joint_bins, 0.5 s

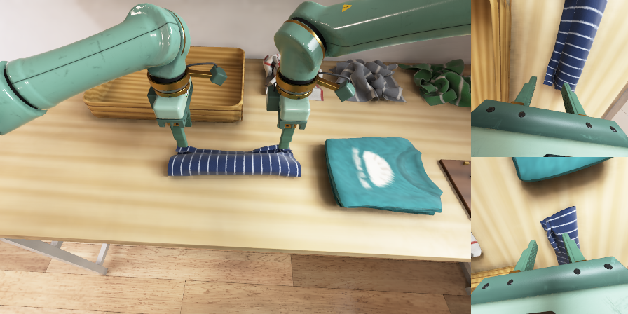R joints 125 16 -124 92 -90 75 -47, 537 -84 854, 0 -1 -100, -100 0 0, 50. L joints 88 31 -74 98 120 -123 17, 531 134 854, 0 0 -100, -100 -1 0, 50. Torso joints 215. Base. Head 3 54. Camera 195 4 1237, 58 3 -81, 5 -100 0

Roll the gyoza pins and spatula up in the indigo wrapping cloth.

138 147 124 148 126 129 101 106 130 122 124 130 128 130 138 133 128 128 128 128 128 128
